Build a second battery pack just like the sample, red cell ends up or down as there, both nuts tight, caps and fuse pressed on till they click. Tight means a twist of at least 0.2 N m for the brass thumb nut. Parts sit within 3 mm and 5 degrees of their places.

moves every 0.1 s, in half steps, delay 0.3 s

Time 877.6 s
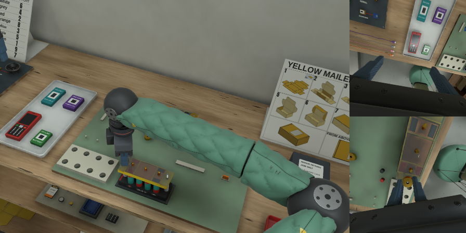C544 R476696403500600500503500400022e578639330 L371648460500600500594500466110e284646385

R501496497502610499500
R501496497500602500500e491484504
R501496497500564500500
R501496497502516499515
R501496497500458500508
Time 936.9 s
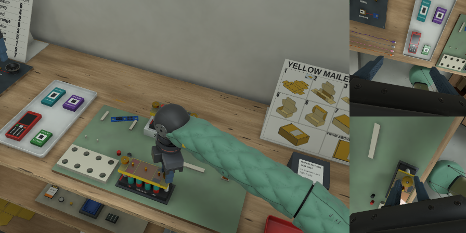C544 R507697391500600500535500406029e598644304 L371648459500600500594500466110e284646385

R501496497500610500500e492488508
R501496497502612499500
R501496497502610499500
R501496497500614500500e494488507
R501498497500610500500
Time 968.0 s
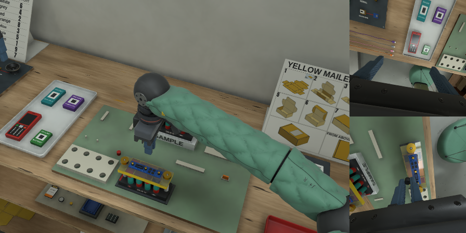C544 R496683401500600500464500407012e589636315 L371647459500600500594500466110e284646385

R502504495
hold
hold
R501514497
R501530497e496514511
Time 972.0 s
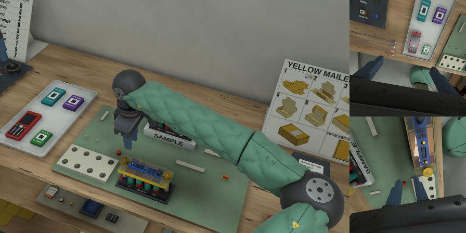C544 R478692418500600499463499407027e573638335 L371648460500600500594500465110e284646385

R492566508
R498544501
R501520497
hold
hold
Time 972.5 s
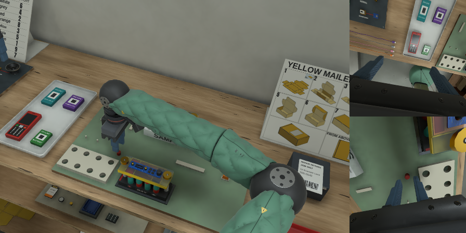C544 R468711428500600499463499407027e564648345 L371648460500600500594500466110e284646385

hold
R500506500
R500514500
R500514500
R502508499
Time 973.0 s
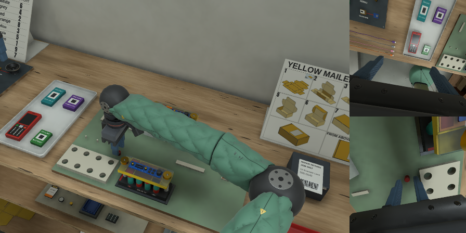C544 R468714428500600500463500407027e564649345 L371648459500600500594500466110e284646385

R501504497
hold
hold
R501496497500500500472
hold
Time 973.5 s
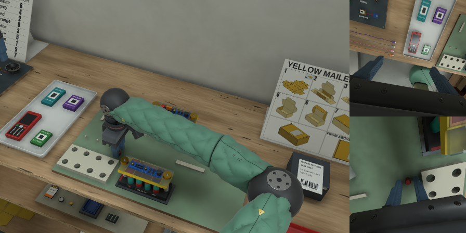C544 R468717428500600500463500407027e564651345 L371648460500600500594500466110e284646385

hold
hold
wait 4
R501476497
R501454497
R502430495e492470501
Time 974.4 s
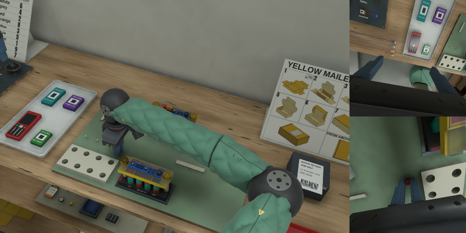C544 R468717428500600500463500407012e564651345 L371648460500600500594500466110e284646385

R504418489e495464498
R506404484e498460494
R512406477e502464490
R519410463e515464478
R528424449
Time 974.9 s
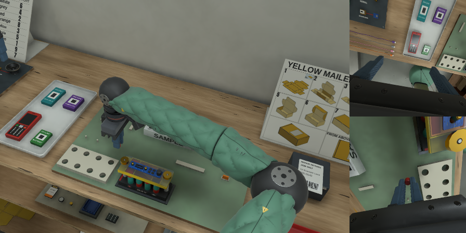C544 R468704427500600500463500407012e564644344 L371648460500600500594500466110e284646385

R537448429
R543476418
R541496419
R537508429
R523518453
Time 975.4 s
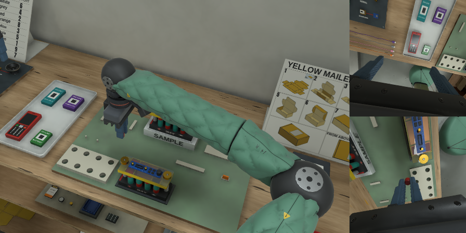C544 R474684416500600500463500407012e572634335 L371648460500600500594500465110e284646385

R509522476
R502516490
R502504495500498500500
hold
R501496497
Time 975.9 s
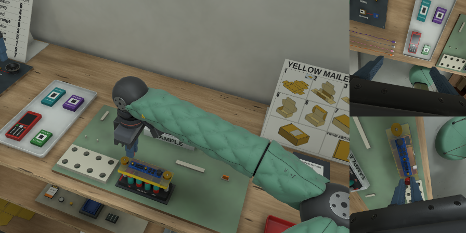C544 R481687401500600500463500407012e582636325 L371648459500600500594500466110e284646385

R501500497
R501514497
R503528497e499516507
R503528497e497514508
R501520497
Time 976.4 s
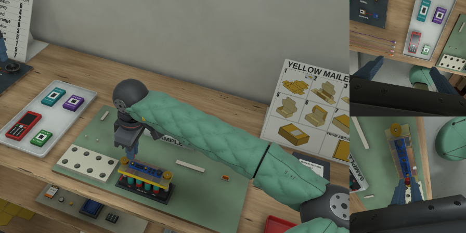C544 R482687401500600500464500407012e582637324 L371647459500600500594500465110e284646385

R501516497
R501512497
R501510497
R501508497
R501508497
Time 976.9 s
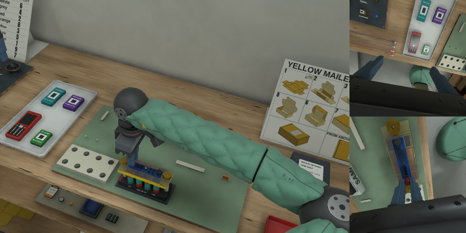C544 R482694401500600500464500407012e583639325 L371648460500600500594500466110e284646385

R501508497
hold
hold
R501502497500500500514
R501500497500500500508
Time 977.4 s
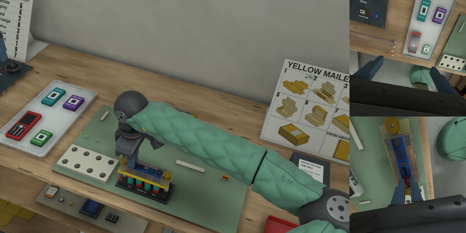C544 R482696401500600500464500407012e583640325 L371647459500600500594500466110e284646385

R501498497
hold
hold
hold
hold
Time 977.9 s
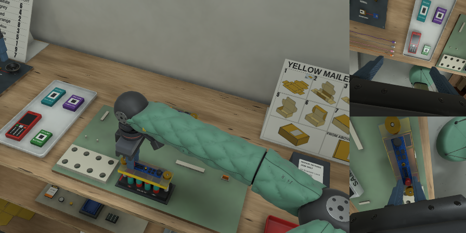C544 R482697401500600500464500407020e583641325 L371648460500600500594500466110e284646385

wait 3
R507478497
R521460498
R553464501
R587482504
R605494505e541512449
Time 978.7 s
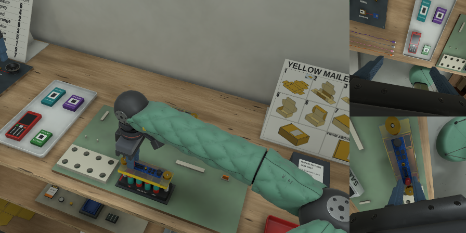C544 R482695401500600500464500407020e583640324 L371648460500600500594500466110e284646385

R609498505e540512448
R611498504e537514449
R608498503
R611496504500502500500
R611498504
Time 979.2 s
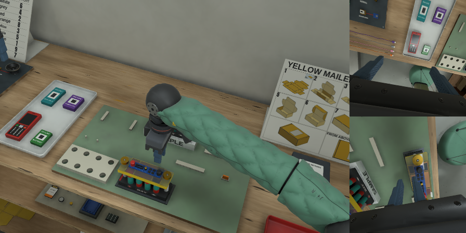C544 R504690402500600500464500407020e593640311 L371647459500600500594500466110e284646385

R611506504
R606518504e520516465
R600536504
R591552504
R566570502
